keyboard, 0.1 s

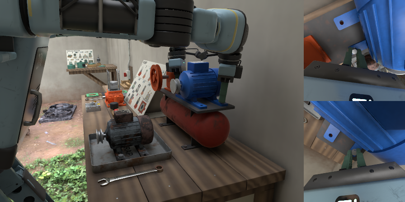R 235 188 717, -5 99 14, 35 -12 93, 14. L 106 188 856, 6 99 -15, -30 -13 -95, 14. Base. Camera 378, -1 26 97, 100 2 0

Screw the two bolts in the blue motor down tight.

R> s1 k1 e12 j1 x14 L> i1 e12 l2 x14
